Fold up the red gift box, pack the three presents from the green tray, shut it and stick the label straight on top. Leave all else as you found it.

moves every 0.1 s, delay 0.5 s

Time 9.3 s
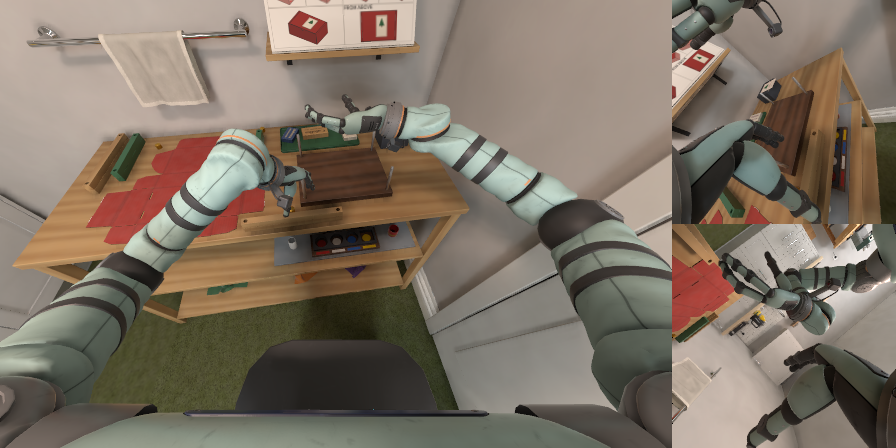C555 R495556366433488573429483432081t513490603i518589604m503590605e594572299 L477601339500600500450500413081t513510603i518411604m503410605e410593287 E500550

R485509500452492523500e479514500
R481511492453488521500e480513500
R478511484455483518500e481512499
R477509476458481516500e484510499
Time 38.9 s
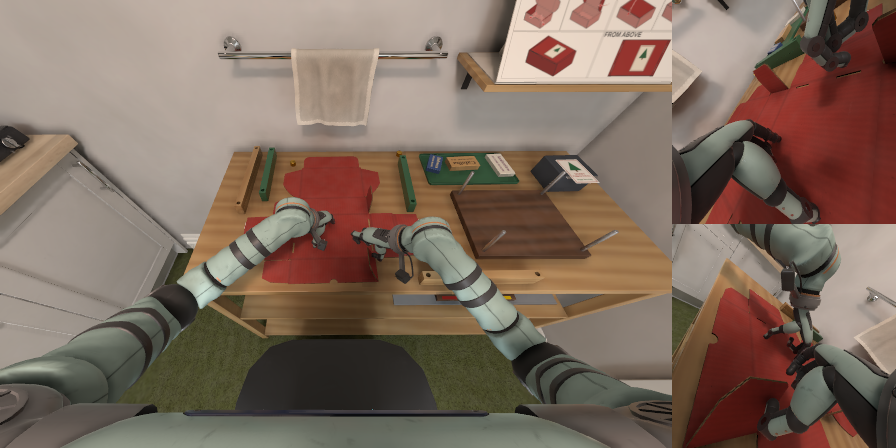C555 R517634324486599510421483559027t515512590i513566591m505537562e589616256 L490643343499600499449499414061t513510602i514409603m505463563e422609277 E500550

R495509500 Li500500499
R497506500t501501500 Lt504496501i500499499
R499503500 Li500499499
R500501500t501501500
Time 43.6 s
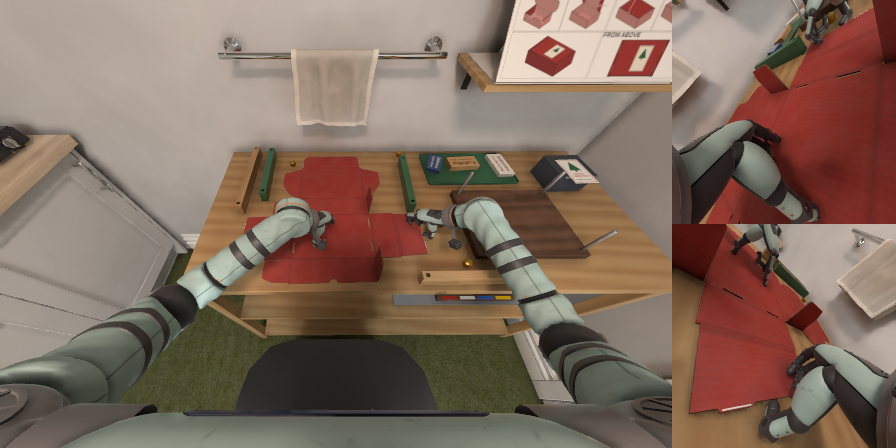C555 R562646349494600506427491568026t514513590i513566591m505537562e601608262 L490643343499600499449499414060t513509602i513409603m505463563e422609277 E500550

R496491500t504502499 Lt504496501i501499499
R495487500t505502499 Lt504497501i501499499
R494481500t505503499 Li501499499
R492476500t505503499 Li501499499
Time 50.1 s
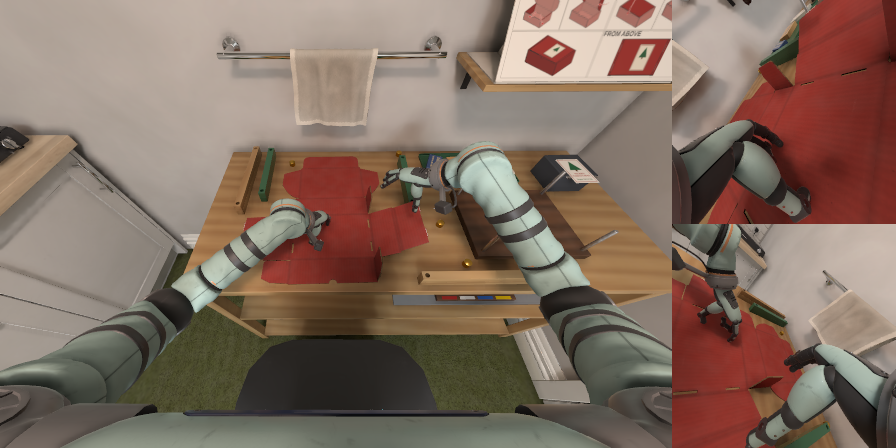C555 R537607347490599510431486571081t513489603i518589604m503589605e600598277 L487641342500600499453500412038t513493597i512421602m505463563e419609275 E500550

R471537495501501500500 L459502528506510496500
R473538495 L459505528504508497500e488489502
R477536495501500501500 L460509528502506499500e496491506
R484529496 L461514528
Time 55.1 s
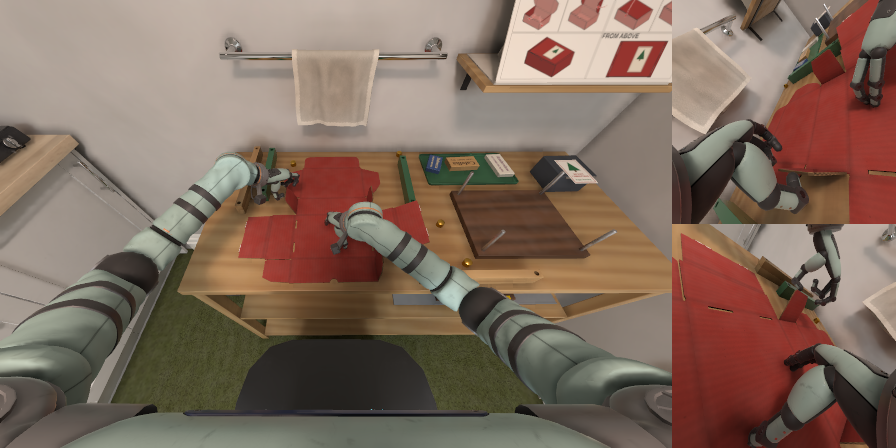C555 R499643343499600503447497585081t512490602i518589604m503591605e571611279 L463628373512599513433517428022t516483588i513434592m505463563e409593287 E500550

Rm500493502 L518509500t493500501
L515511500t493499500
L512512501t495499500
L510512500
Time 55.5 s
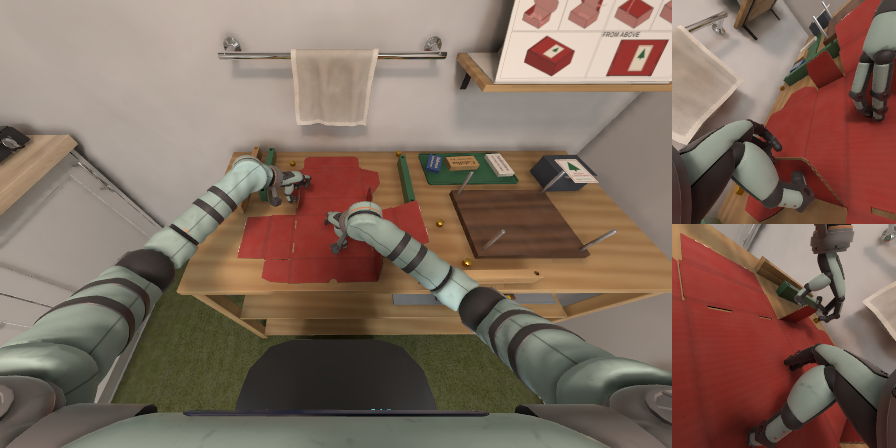C555 R499643342499600503447497584081t513490602i518589604m504591605e571611279 L471632374512599512433517428026t521487590i513434592m505463562e415595289 E500550

L507511500
Rm500492502 L504509500
L502506500
Rt502505501 L501504500
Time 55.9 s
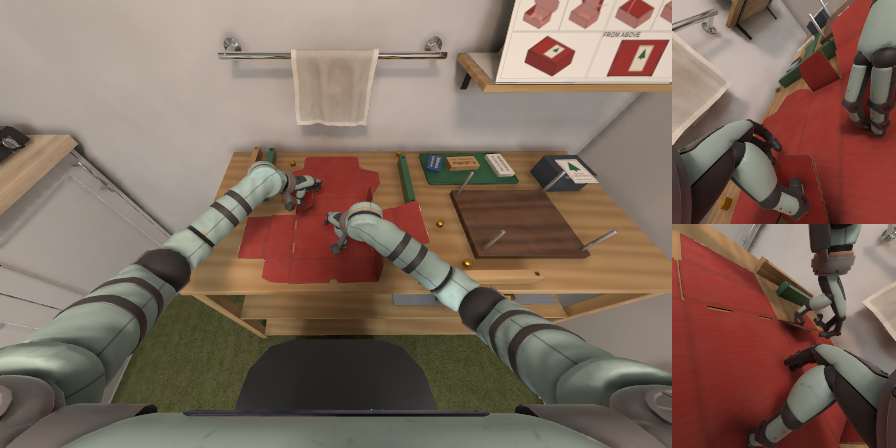C555 R499643342499600503446497584081t513490602i518589604m504591605e571611279 L479637374512598513433517428027t514489591i513434592m505463562e421597290 E500550

Lt501500500
Lt502500500
Rm500491502
hold
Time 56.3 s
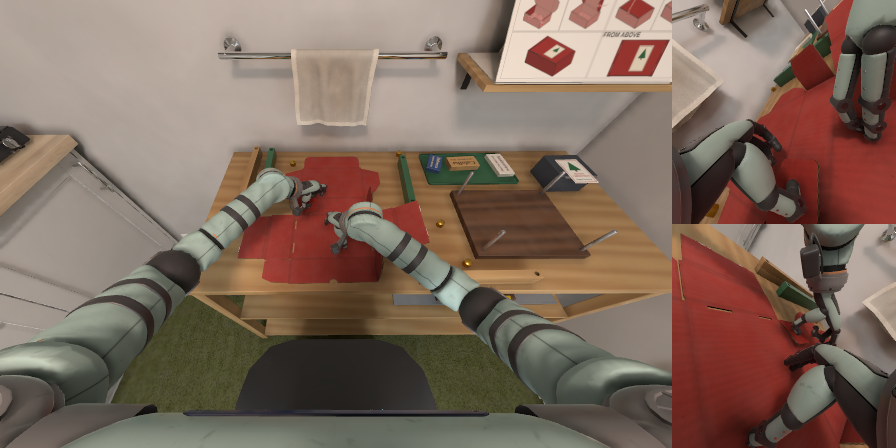C555 R499643342499600503446497584081t513490602i518589604m504591605e571611279 L482642374512598513433517428027t511488591i513434592m505463562e424598290 E500550

Lt503500500
L497490500
Rm500491502 L491471500
L485460499
Rm500490502 L483460496
L481469488t499500500
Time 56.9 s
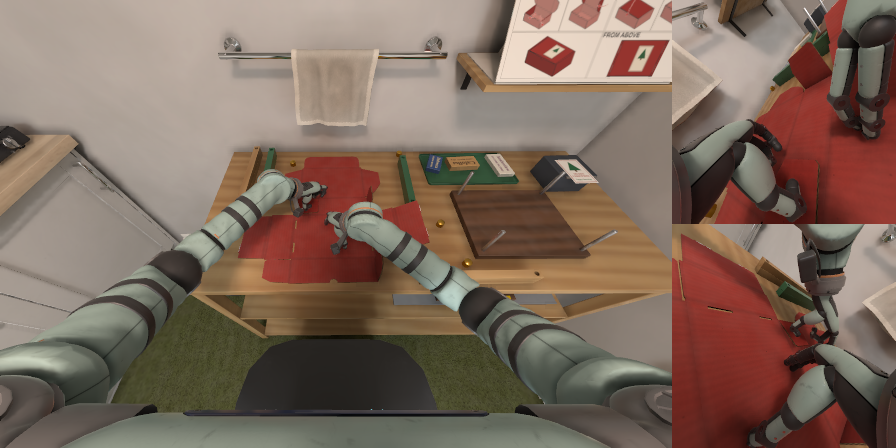C555 R499643342499600503446497584081t513490602i518589604m503591605e571611279 L483643374512598513433517428027t512488590i513434592m505463562e425598290 E500550

L479484477
Rt502505501 L477497468
L476504463
L476508460
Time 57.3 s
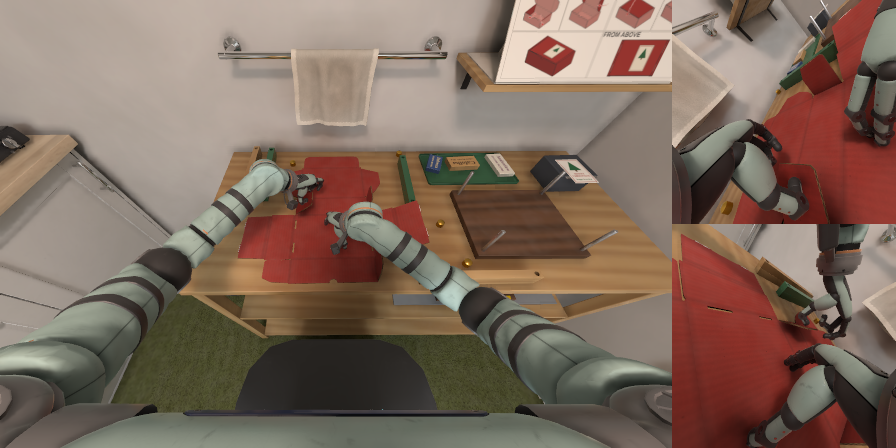C555 R499643342499600503446497584081t513490602i518589604m504591605e571611279 L479633373512598513433517428027t514488590i513434592m505463562e419595290 E500550

L477510460
Rm500489502 L479511459e476507463
L481513459498501501500e478506462
L482515459
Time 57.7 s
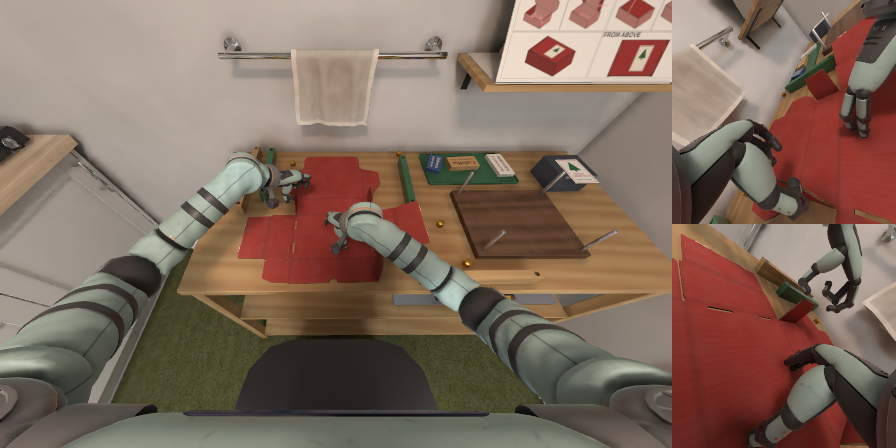C555 R499643342499600503446497584081t513489602i518589604m504590605e571611279 L470624364512598513433518428027t513488590i513434592m505463562e407595284 E500550

L483516458498500501500
L483516458498500501500
L484516458498500501500
L488518468498500502500
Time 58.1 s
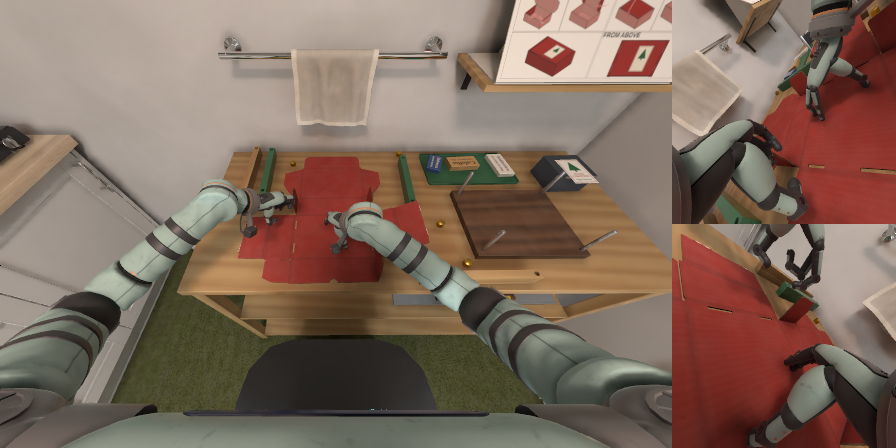C555 R499643342499600503446497584081t513489602i518589604m503590605e571611279 L459629344512598513433518428027t513488590i513434592m505463562e392599264 E500550

L495521486497500502500
L501519498497500502500
Rm501488502 L503514501497500503500
L504509501
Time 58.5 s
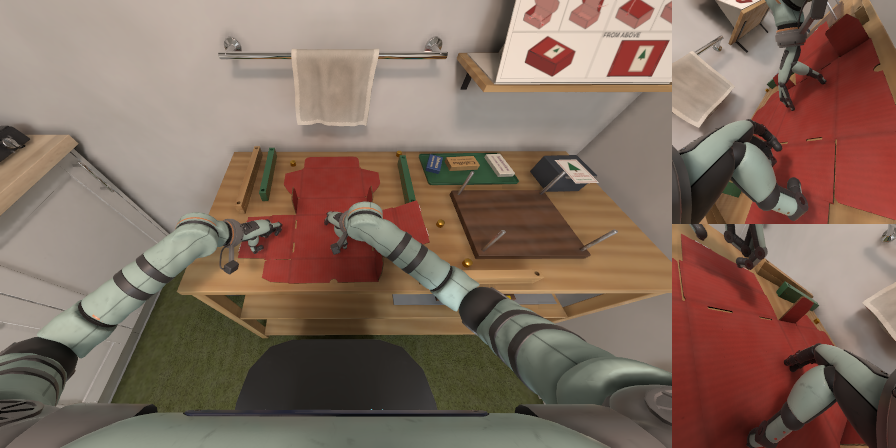C555 R499643342499600503446497584081t513489602i518589604m503590605e571611279 L452636325510599511432515428027t513488590i513434592m505463562e384599246 E500550

L504505501
L505503501e506506500
L507503501e507507500
L508502501e506506500
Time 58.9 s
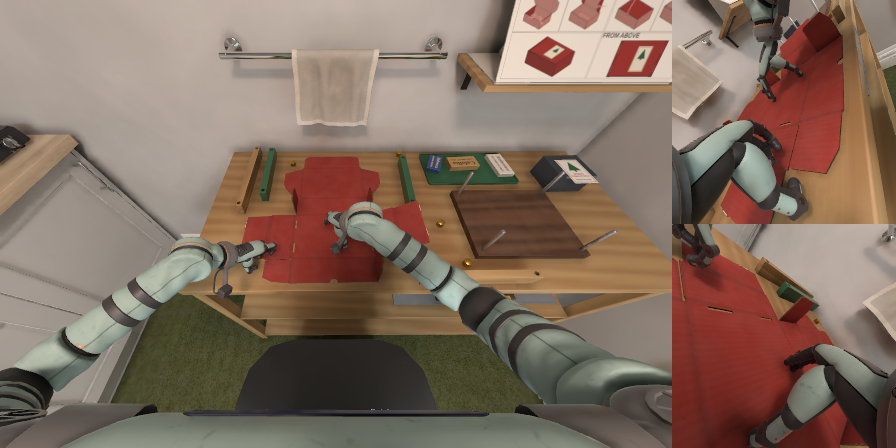C555 R499643343499600503446497584081t512489602i518589604m503590605e572611279 L450644319508599508432511427027t513488590i513434592m505463562e385600243 E500550

L508502501501500499500
L506500500502500497500
L504498500504500494500t503500501
Rm501487502 L504495500505500495500
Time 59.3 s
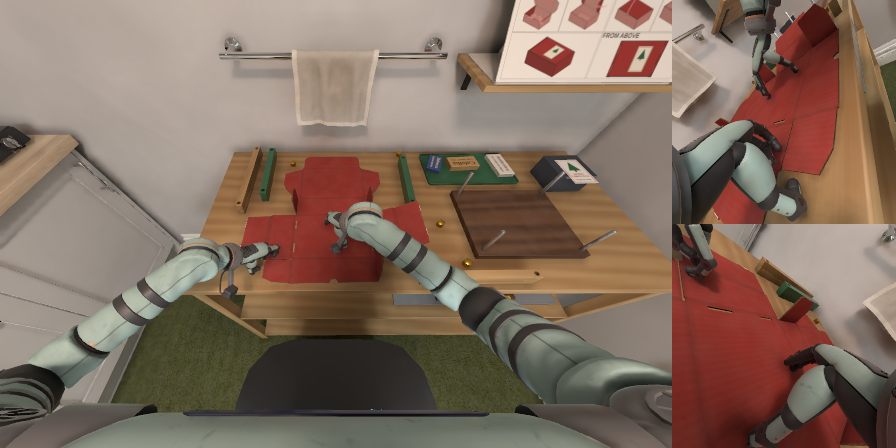C555 R499643343499600503446497584081t512489602i518589604m503590605e571611279 L451646320506600507432509427026t512488590i513434592m505463562e387602244 E500550

Rt503505501 L504493500503500497500t505499500
Rm502488502 L505490500t506499499
Rm502488502 L506486500t507498499
L507484500
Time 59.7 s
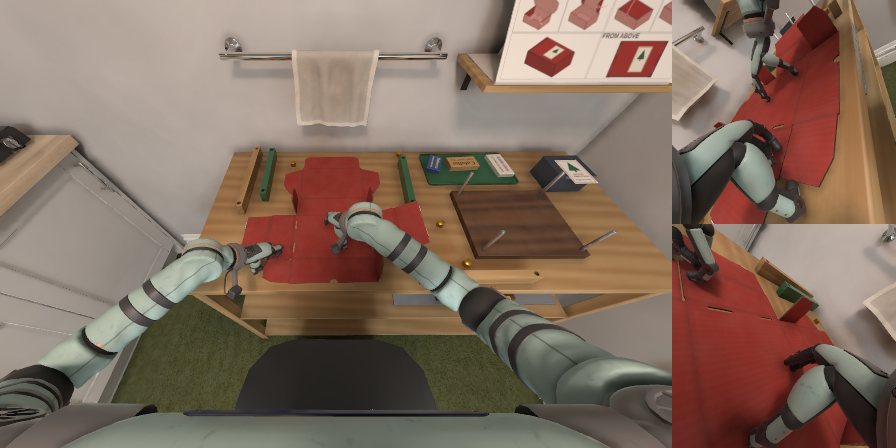C555 R499643343499600503446497584081t512489602i518589604m503590605e571611279 L453646320507599508432511427027t510488590i513434592m505463562e388603244 E500550

Rt504505501 L509483501t507497499
L512482501t507497498
L516482501t507496498
L519484501t507496498
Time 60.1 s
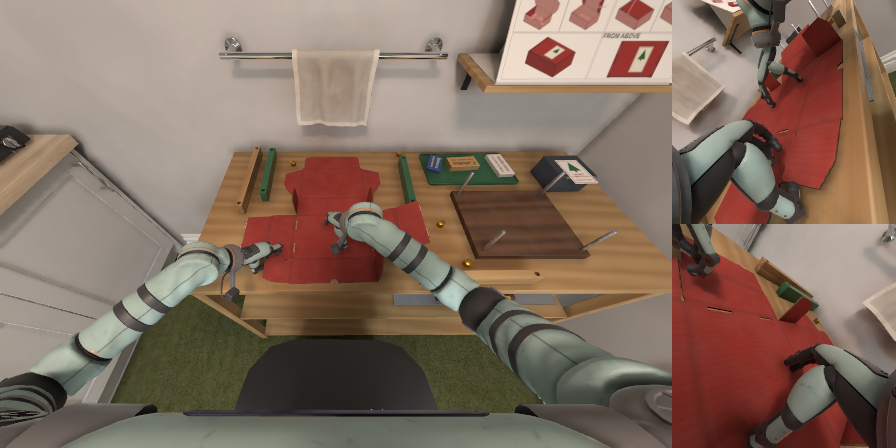C555 R499643343499600503446497584081t512489602i518589604m503590605e572611279 L454643319512599512432517428028t510489592i513434592m505463562e388603241 E500550

L522487501
Rm502489503 L524492501t506497499
L525497502
Rt505505501 L524504503t504501501
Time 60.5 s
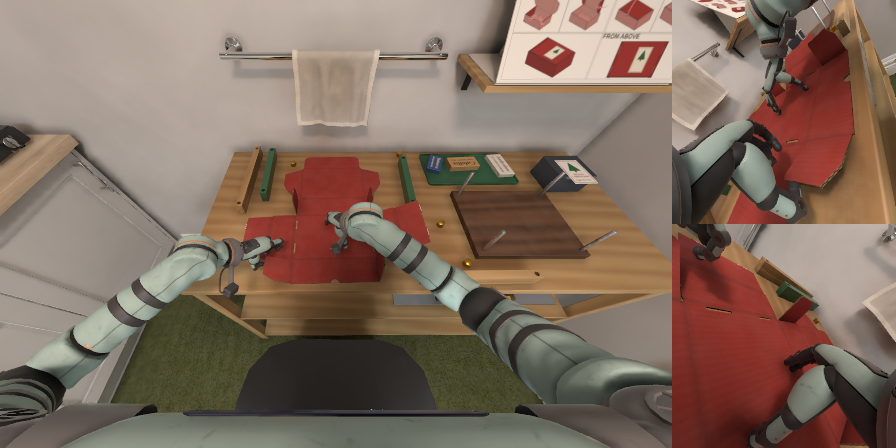C555 R500643343499600503446497584081t512489602i518589604m503589605e572611279 L456636320511599512432517428028t511490591i513434592m505463562e387602244 E500550

L521513505t502503502
L519517506t500506503
Rm501487502 L520513505t499507502e521516500
Rt504504501 L520507502t499504501
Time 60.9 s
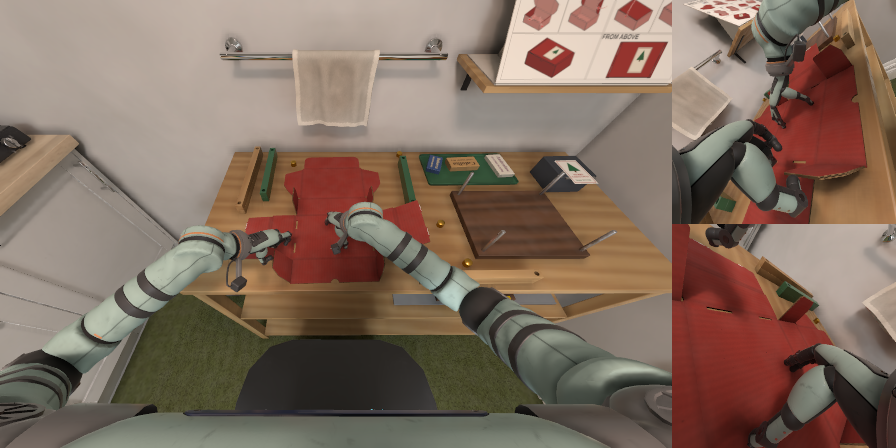C555 R500643343499600503446497584081t512490602i518589604m503590605e572611279 L464629320512599512432517428023t515485589i513434592m505463562e390603251 E500550

L519508500t498503501
L516510500t496501500
Rm501489501 L514512500t496501500
L511512500t496500500
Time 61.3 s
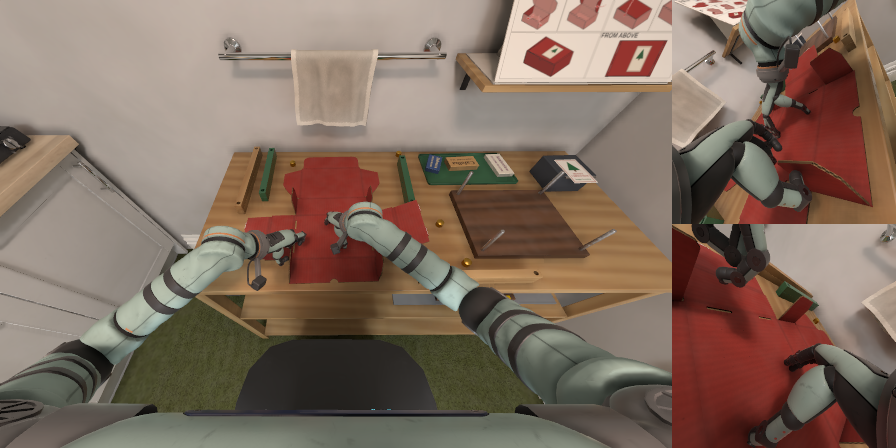C555 R499643343499600503446497584081t513490602i518589604m504590606e571611279 L472632321512599512432516428024t519485590i513434592m505463562e396608254 E500550

Rm500489501 L509511500t497499500
L506510501
Rt503505501 L504508500
L502505500t500499500
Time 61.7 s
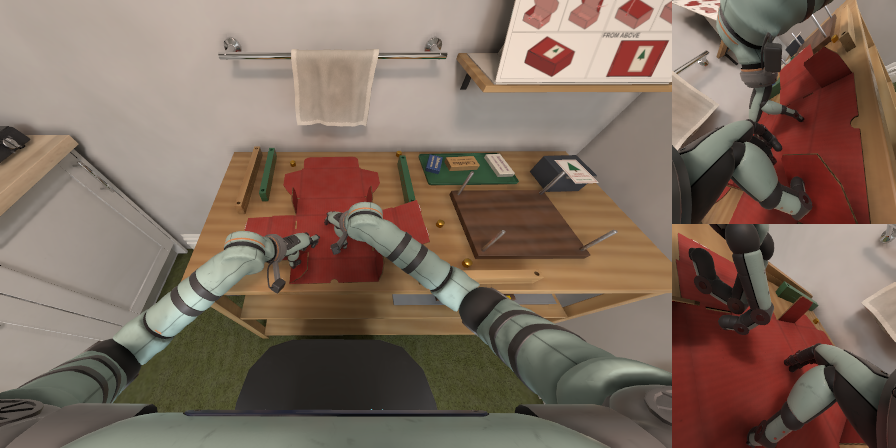C555 R499643343498600503446496584081t513490602i518589604m504589606e571611279 L480636321512599512433517428028t516489591i513434592m505463562e404613254 E500550

Rm500490502
hold
Lt501499500
hold
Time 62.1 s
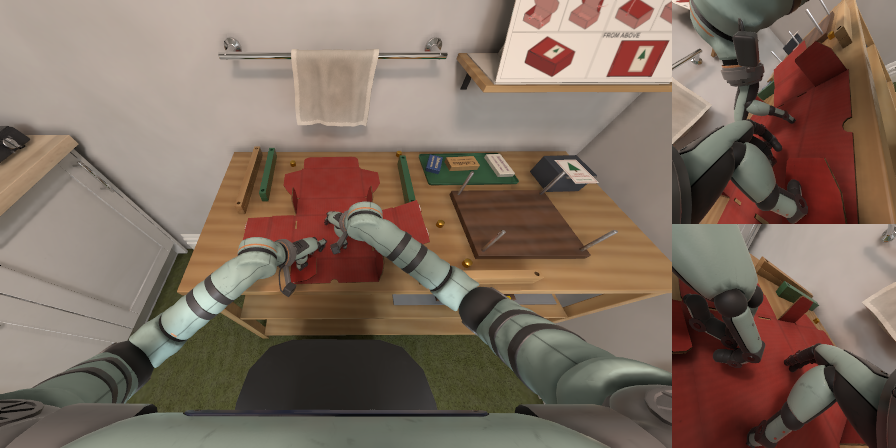C555 R499643343499600503446497584081t513490602i518589604m504589605e571611279 L484642322512599512433517428028t512489591i513434592m505463562e408615253 E500550

hold
L495480497500493500500
L490462493500485500500
Rm501490503 L491461489500483500500t501500500
L494471485500483501500
Rt503504501 L499489482500482501500
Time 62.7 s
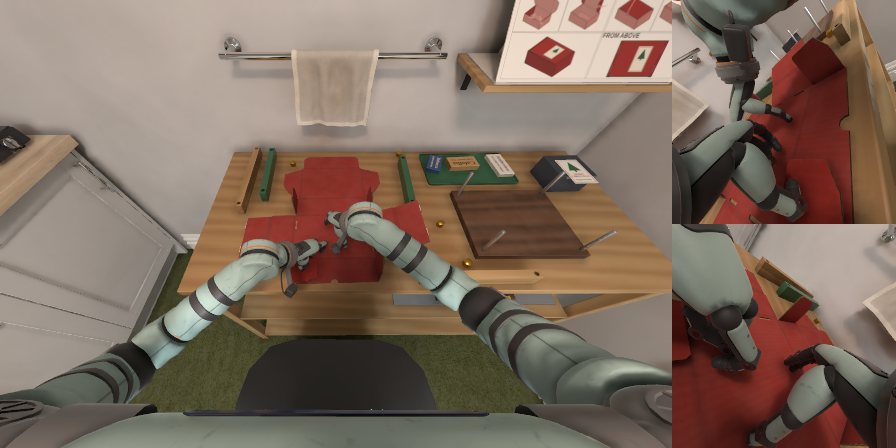C555 R499643343499600503446497584081t513490602i518589604m503589605e571611279 L485643322512599512433517428026t512488590i513434592m505463562e409615253 E500550

Rm501490502 L503506481499481501500
L508522480498482501500
L511532481497484501500
Rm500491502 L507531489496490501500
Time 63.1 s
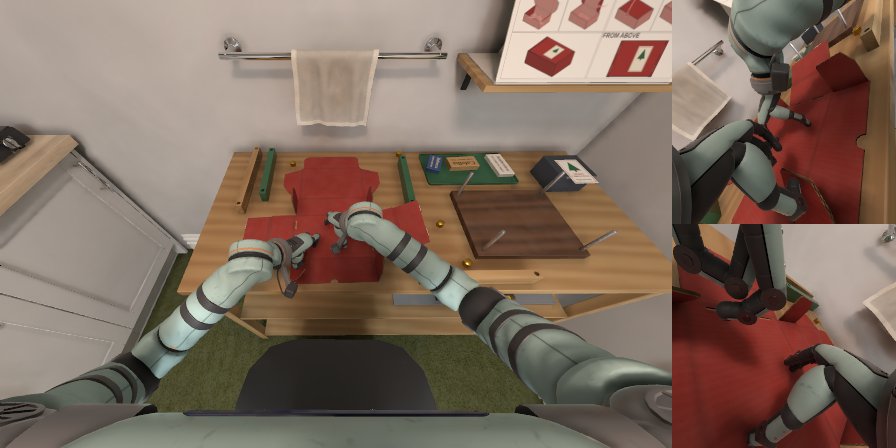C555 R499643343499600503446497584081t513490602i518589604m503589605e571611279 L481630318509599514448517416026t513487591i513434592m505463562e411617250 E500550

L502525498496496501500
L500518502497499501500
L499512503498500501500
L499507504
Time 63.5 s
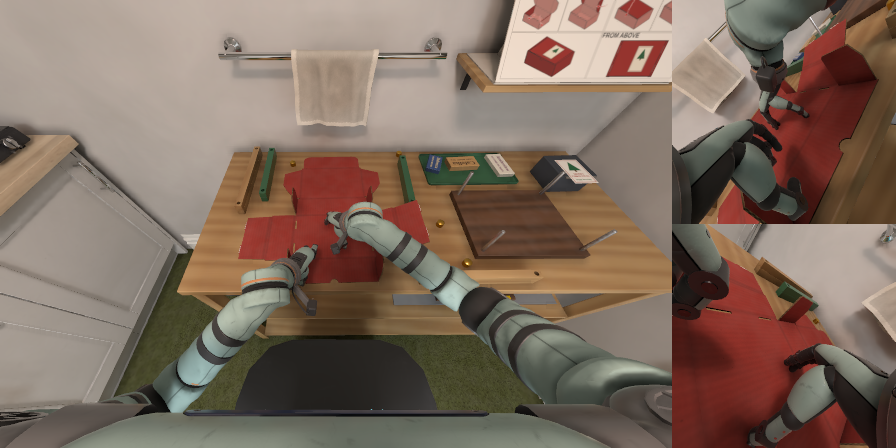C555 R499643343498600503446496584081t513490602i518589604m504589606e571611279 L483635309504599514473515405026t513487591i513434592m505463562e422623238 E500550

Rm501491501 L500503505499500500500
L500503507
L499503508e496499508
L499502508501501500500
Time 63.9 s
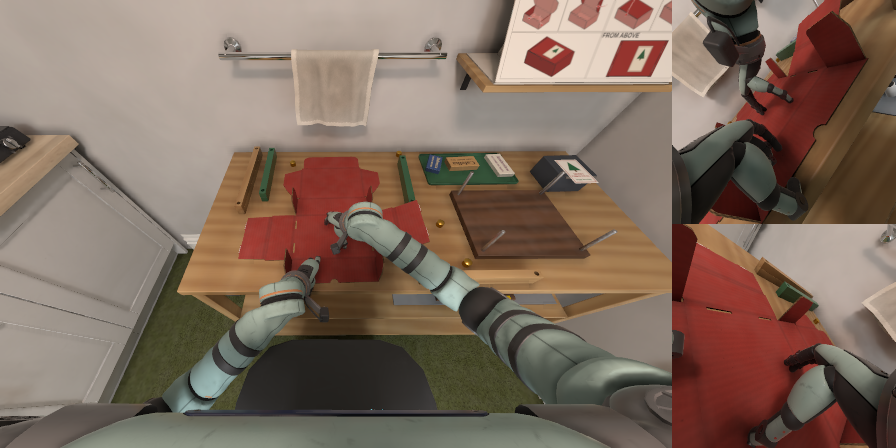C555 R499643343498600503446497584081t513490602i518589604m503589606e571611279 L485646308502600509479509403026t513487591i513434592m505463562e425624234 E500550

L499501507502501500500t499501500
L499498504504500499500
L499496503505500499500
L500493503504500499500
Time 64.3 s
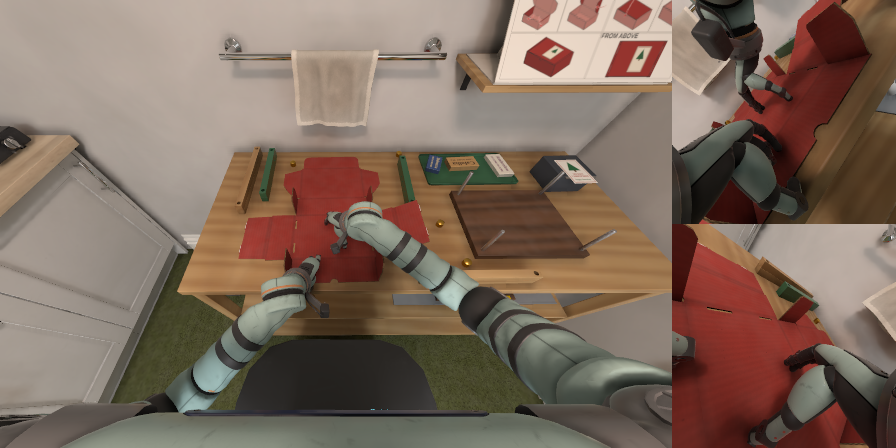C555 R499643343499600503446497584081t513491603i518589604m503590605e571611280 L485646310502600508479508403026t513487590i513434592m505463562e426624235 E500550

L500492501t498497500
L500496497500500500500
L500501494497500500500t498496499
L500506495496500501500t500498499
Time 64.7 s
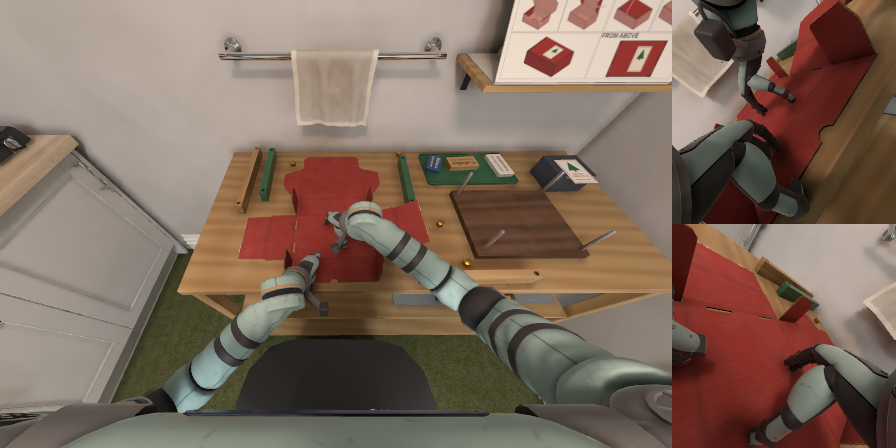C555 R499643343499600503446497584081t513491603i518589604m504590605e571610279 L484645311502599512478512403028t514490591i513434592m505463562e424624237 E500550

L500508499496500501500t501500500
Rt502504500 L500505504
L500502507
Rm500490502 L500501507501500500500
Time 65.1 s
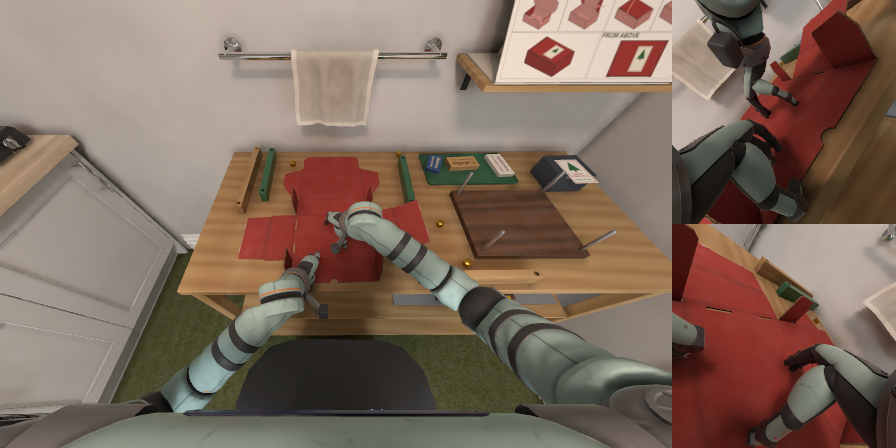C555 R499643343499600503446497584081t513490602i518589604m504590605e571611279 L484644310503599513479514403027t513488591i513434592m505463562e424624235 E500550

L499500506503500499500
L499499504506500499500
L499497503506500499500t499499500
L500495504504501499500
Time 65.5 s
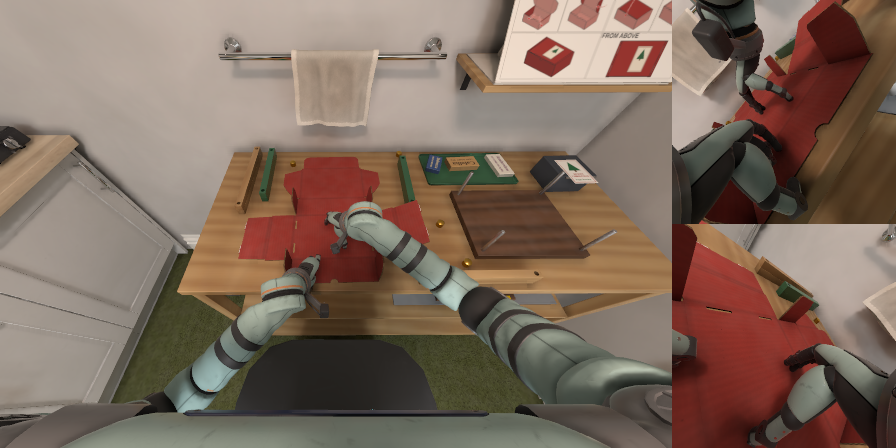C555 R499643343499600503446497584081t513491602i518589604m504590605e571611279 L484646310502600509479509403026t513487590i513434592m505463562e425624236 E500550

L500493504t498498499
Rm501489503 L499489505
Rt503503501 L499486506t498496498
L500484508t497496498e504501509
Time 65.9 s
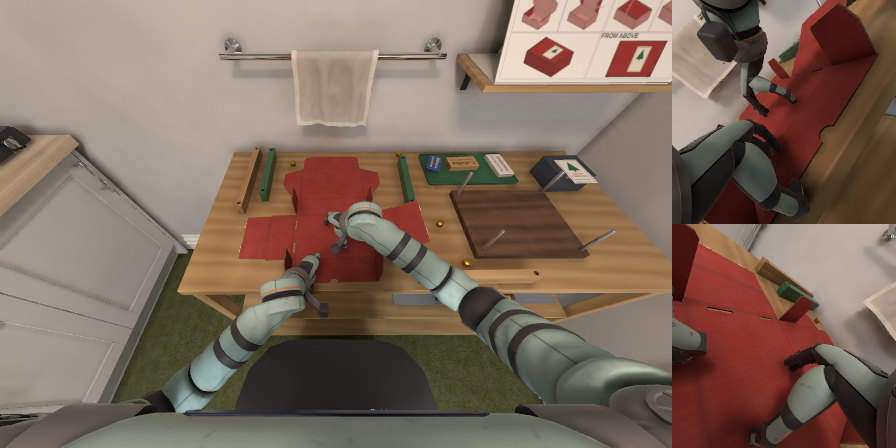C555 R499643343499600503446497584081t513491602i518589604m503590605e571611280 L484645311503599514479515403028t514489591i513434592m505463562e424624236 E500550

Rt503503501m501488502 L500483510t497495498e505501511
L500482513t497495497e508501513
L500482516t498494497e509500515
L500484518e508499517
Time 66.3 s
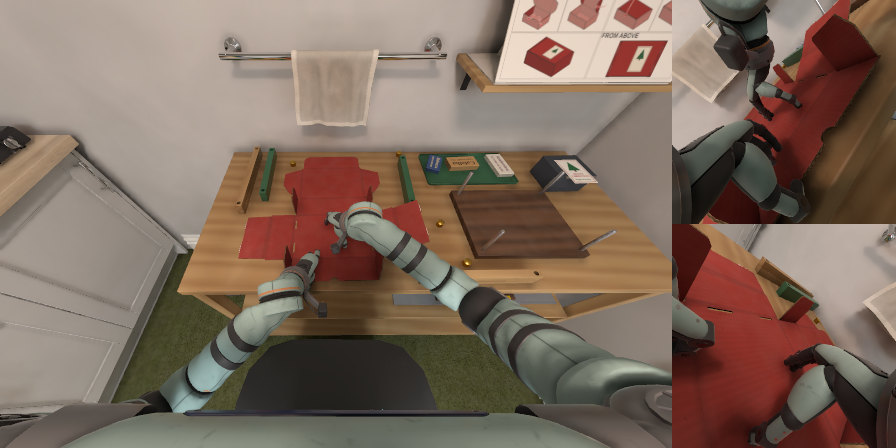C555 R499643343499600503446497584081t513491602i518589604m503591605e571611279 L484642312504599517478517404029t514490592i513434592m505463562e423624236 E500550

L500487521t498495497
L500493523
L500498524t499497498
Rm502489501 L500503520
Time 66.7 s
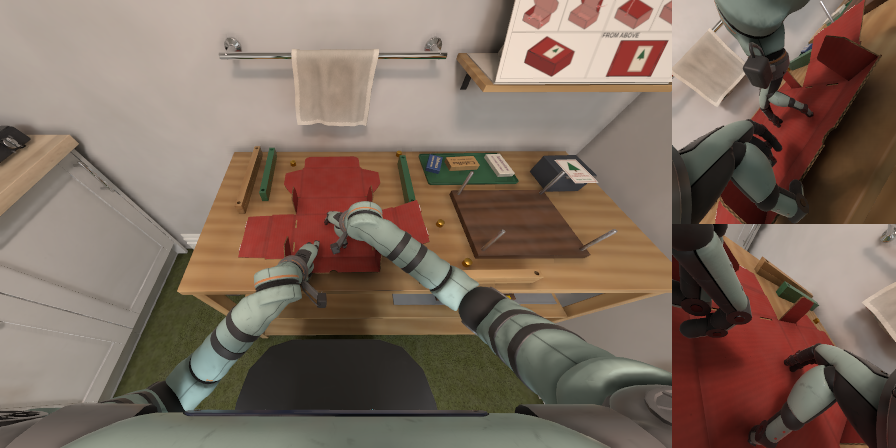C555 R499642343499600503447497584081t513492602i518589604m503591606e571611280 L484635315504599517478517404029t514490591i513434592m505463562e426624240 E500550

Rm502490501 L500505514
L500503508t500501500
Rm501491501
Rm501492501 Lt501502501
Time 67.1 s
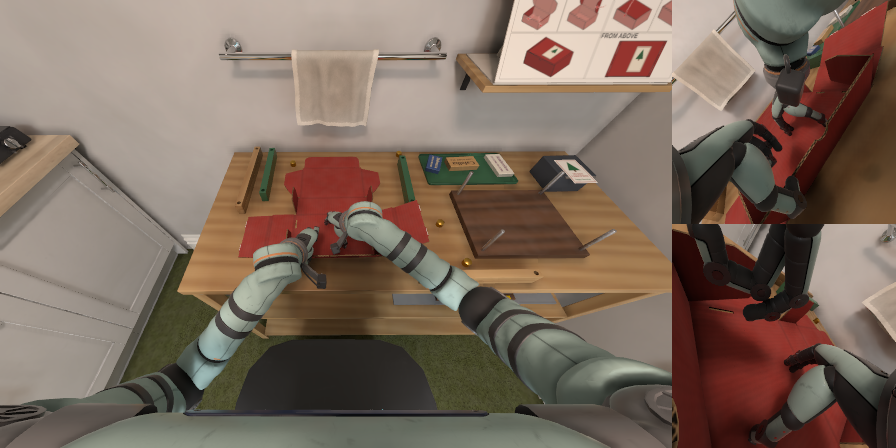C555 R499643343499600503446497584081t513492603i518589604m503588606e571611280 L484630324504599516478517404024t513485589i513434592m505463562e430623249 E500550

Rm501492502
hold
Rm501493502 Lt500501500
L499498496t499501500
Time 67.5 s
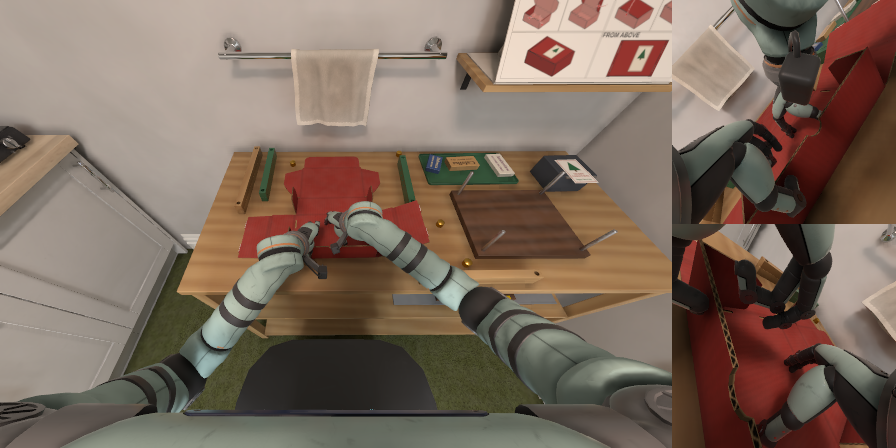C555 R499643343499600503447497584081t514491602i518589604m504588605e571611279 L484631327503599517478517404024t513485589i513434592m505463562e429623250 E500550

L495491482
Rm501494502 L490483473
L484474480e497502488
L478470493500501500500t499499500
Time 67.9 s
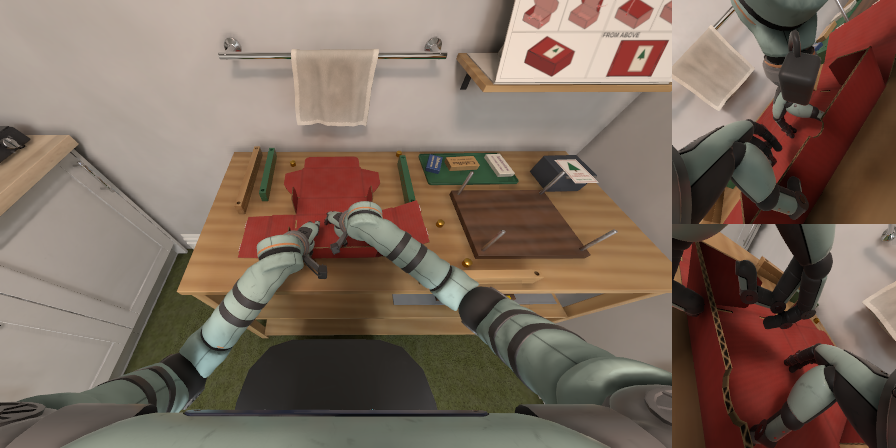C555 R499643343499600503447497584081t514492602i518589604m504588605e571611279 L484631327503599517478517404026t514487590i513434592m505463562e429623251 E500550

Rm500495502 L471472508500503500500
L465479517499505500500
L461490521499509500500
L458500522500513500500t501500500
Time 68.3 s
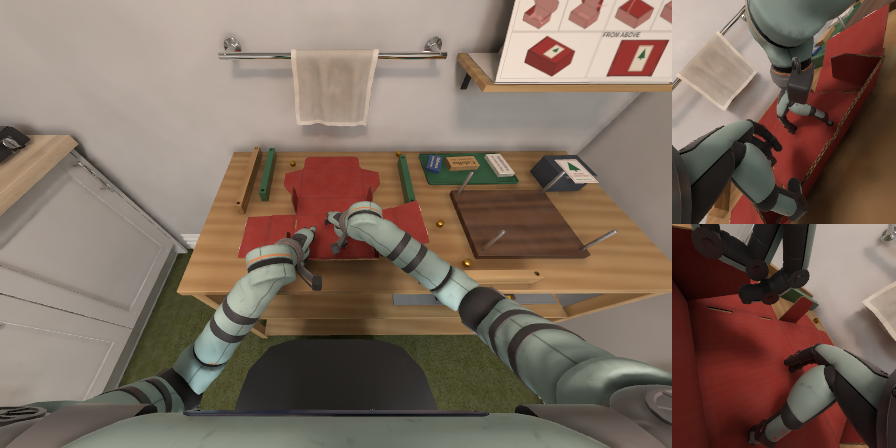C555 R499643343499600503447497584081t514492603i518589604m504588605e571611279 L481626319504598517478517404027t513488590i513434592m505463562e429624245 E500550

Rm500496502 L457506522500514500500
L458512522500514500500
L461519522500513501500
Rm501497501 L464524523500512501500e482489500
